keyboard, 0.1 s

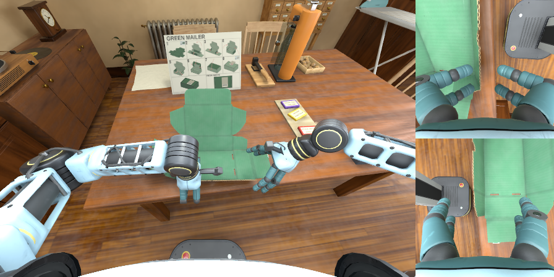R 162 459 234, -54 84 3, 0 -4 100, 112, tips 18 -66 131, 19 66 131, -19 66 131, -19 -66 131. L -51 487 197, 1 99 14, 2 14 -99, 34, tips 19 25 110, 19 -25 110, -19 -25 110, -19 25 110. Base. Head 0 52. Camera 559, 0 79 62, 100 0 0

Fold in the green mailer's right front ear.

R> d12 f10 j4 L> x1
